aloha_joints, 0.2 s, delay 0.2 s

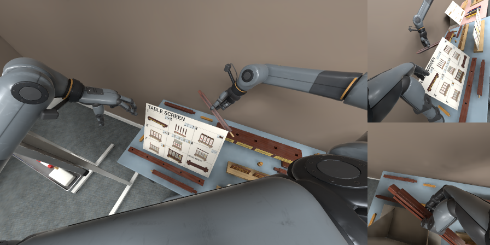R joints 48 92 -64 103 -74 56 -102, 494 -248 260, -16 74 -66, 50 -51 -70, 15, tips 16 24 123, 24 56 125, 6 55 125, -14 43 56. L joints 21 62 -6 135 92 -83 -15, 443 164 360, 0 0 -100, -30 95 0, 96, tips 17 13 122, 29 -106 123, 6 -107 125, -13 -40 67. Torso joints 757. Base. Head -12 55. Camera 121 -15 721, 56 -12 -82, -21 -98 0
[0.361, 1.080, -0.105, 2.351, 1.606, -1.447, -0.265, 1.00, 0.017, 0.013, 0.122, 0.029, -0.106, 0.123, 0.006, -0.107, 0.125, -0.013, -0.040, 0.067, 0.833, 1.612, -1.109, 1.805, -1.287, 0.971, -1.783, 0.16, 0.016, 0.024, 0.123, 0.024, 0.056, 0.125, 0.006, 0.055, 0.125, -0.014, 0.043, 0.056, 0.757, 0.000, 0.000, 0.000, -0.208, 0.960]

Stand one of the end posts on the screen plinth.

[0.361, 1.081, -0.106, 2.350, 1.605, -1.448, -0.265, 1.00, 0.017, 0.013, 0.122, 0.029, -0.106, 0.123, 0.006, -0.107, 0.125, -0.013, -0.040, 0.067, 0.568, 1.707, -1.081, 1.698, -0.661, 0.955, -2.136, 0.00, 0.021, 0.060, 0.110, 0.023, 0.037, 0.117, 0.006, 0.035, 0.113, -0.013, 0.043, 0.056, 0.757, 0.000, 0.000, 0.000, -0.209, 0.960]
